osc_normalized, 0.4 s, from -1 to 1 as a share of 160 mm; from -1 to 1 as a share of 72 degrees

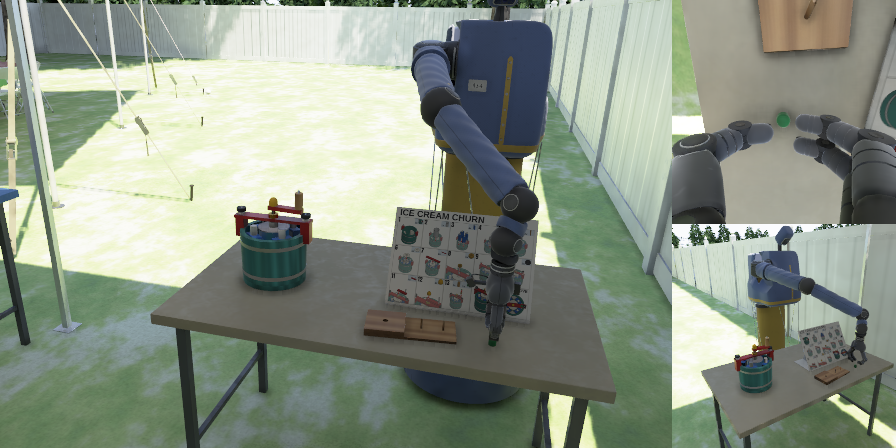R 945 70 41, -5 0 -100, -100 2 5, 24, tips 0 -24 158, 15 23 160, -15 23 160. Base. Camera 2317 -8 822, -91 -24 -35, -26 97 1

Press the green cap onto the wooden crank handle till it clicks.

[0.026, 0.003, -0.193, 0.000, 0.000, 0.000, 0.68, 0.000, 0.000, 0.000, 0.000, 0.000, 0.000, 0.000, 0.000, 0.000, 0.000, 0.000, 0.000]
